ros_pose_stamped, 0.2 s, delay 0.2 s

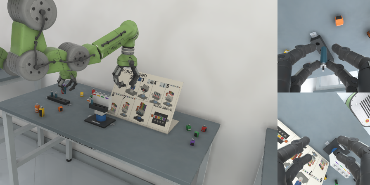R 516 -284 1050, 0 0 -100, -76 65 0, 48, tips 19 -32 146, 18 32 147, -18 32 147, -18 -32 146. L 562 165 901, 16 35 -93, -92 39 -1, 26, tips 18 21 147, 18 -21 147, -18 -12 148, -18 12 148. Base. Camera -447 -895 1442, 82 45 -35, 51 -86 9
right_pose: {position: {x: 0.5163, y: -0.2841, z: 1.0501}, orientation: {x: -0.420, y: 0.908, z: 0.000, w: 0.000}}
right_gripper: {position: 0.0479}
right_thumb: {thumb_x: 0.0188, thumb_y: -0.0319, thumb_z: 0.1463}
right_index: {index_x: 0.0184, index_y: 0.0321, index_z: 0.1469}
right_middle: {middle_x: -0.0184, middle_y: 0.0319, middle_z: 0.1467}
right_ring: {ring_x: -0.0184, ring_y: -0.0315, ring_z: 0.1464}
left_pose: {position: {x: 0.5624, y: 0.1649, z: 0.9011}, orientation: {x: -0.544, y: 0.817, z: 0.103, w: 0.164}}
left_gripper: {position: 0.0263}
left_thumb: {thumb_x: 0.0184, thumb_y: 0.0211, thumb_z: 0.1468}
left_index: {index_x: 0.0184, index_y: -0.0212, index_z: 0.1467}
left_middle: {middle_x: -0.0184, middle_y: -0.0123, middle_z: 0.1475}
left_ring: {ring_x: -0.0184, ring_y: 0.0120, ring_z: 0.1475}
base: {forward: 0.0000, left: 0.0000, turn_left: 0.000}

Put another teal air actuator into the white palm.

right_pose: {position: {x: 0.5165, y: -0.2843, z: 1.0500}, orientation: {x: -0.420, y: 0.908, z: 0.000, w: 0.001}}
right_gripper: {position: 0.0476}
right_thumb: {thumb_x: 0.0180, thumb_y: -0.0314, thumb_z: 0.1468}
right_index: {index_x: 0.0184, index_y: 0.0320, index_z: 0.1470}
right_middle: {middle_x: -0.0184, middle_y: 0.0318, middle_z: 0.1468}
right_ring: {ring_x: -0.0184, ring_y: -0.0309, ring_z: 0.1462}
left_pose: {position: {x: 0.5265, y: 0.0458, z: 0.9487}, orientation: {x: -0.446, y: 0.875, z: 0.083, w: 0.172}}
left_gripper: {position: 0.0264}
left_thumb: {thumb_x: 0.0184, thumb_y: 0.0209, thumb_z: 0.1468}
left_middle: {middle_x: -0.0184, middle_y: 0.0038, middle_z: 0.1410}
left_ring: {ring_x: -0.0184, ring_y: -0.0043, ring_z: 0.1409}
base: {forward: 0.0001, left: 0.0001, turn_left: 0.001}
